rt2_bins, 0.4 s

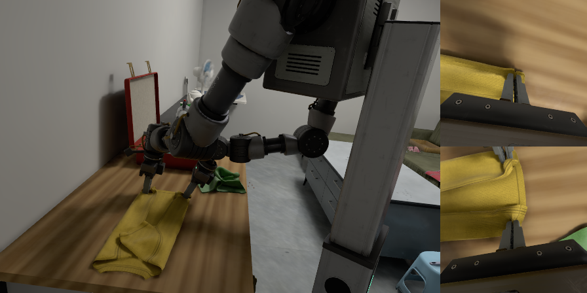R 436 52 19, 35 28 -90, 62 -78 0, 2. L 560 132 18, 13 9 -99, 56 -83 0, 4. Base. Camera -194 770 520, 55 -78 -31, -79 -60 10

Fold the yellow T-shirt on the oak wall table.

0 127 128 128 127 128 128 246 127 129 127 127 128 128 243 128 128 128
